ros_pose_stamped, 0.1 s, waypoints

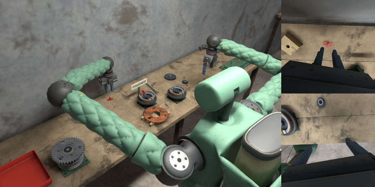R 529 -522 996, 0 0 -100, 27 -96 0, 110. L 838 94 896, 0 0 -100, -12 -99 0, 27. Camera -269 660 1777, 64 -48 -59, -60 -80 0
right_pose: {position: {x: 0.5289, y: -0.5217, z: 0.9963}, orientation: {x: 0.991, y: 0.134, z: 0.002, w: 0.001}}
right_gripper: {position: 0.1099}
left_pose: {position: {x: 0.8384, y: 0.0939, z: 0.8962}, orientation: {x: -0.998, y: 0.059, z: 0.002, w: 0.001}}
left_gripper: {position: 0.0273}

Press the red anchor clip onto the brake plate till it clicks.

right_pose: {position: {x: 0.5287, y: -0.5217, z: 0.9968}, orientation: {x: 0.991, y: 0.133, z: 0.002, w: 0.003}}
left_pose: {position: {x: 0.8380, y: 0.0934, z: 0.8920}, orientation: {x: -0.998, y: 0.059, z: 0.001, w: 0.000}}
